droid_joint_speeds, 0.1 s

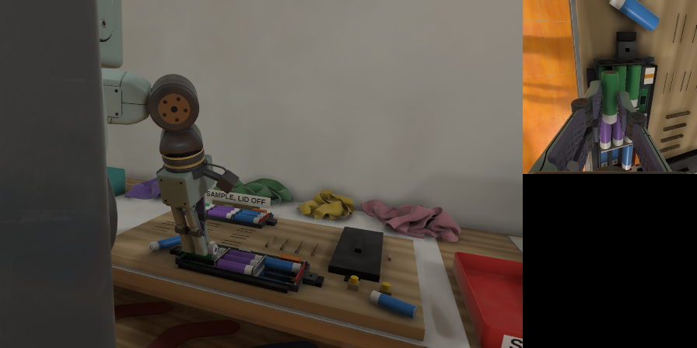R joints -79 102 80 139 89 78 32, 604 34 75, 30 -3 -95, 95 -8 30, 17. Torso joints 618. Base. Camera 66 -214 316, 95 25 -20, 26 -96 5

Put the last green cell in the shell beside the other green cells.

[-0.03, -0.02, 0.00, 0.02, 0.02, -0.02, 0.03, 0.91, 0.000, 0.000, 0.000, 0.00]
